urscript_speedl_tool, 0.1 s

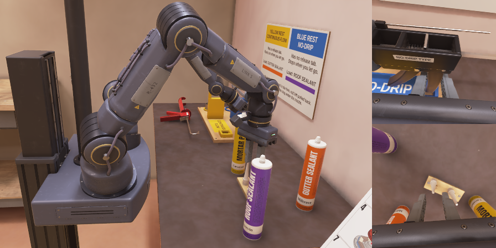R 220 425 816, 0 100 0, -59 0 80, 30. L 321 435 1287, 81 58 9, 12 -1 -99, 24. Base. Camera 559, 1 36 93, 100 -4 0

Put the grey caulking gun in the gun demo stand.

speedl(in_tool([0.000, 0.000, 0.000, 0.00, 0.00, 0.00]), a=5) # right
rq_move(185) # right
speedl(in_tool([-0.011, 0.000, 0.015, 0.00, 0.00, 0.00]), a=5) # left
rq_move(254) # left
set_base([0.000, 0.000, 0.00])
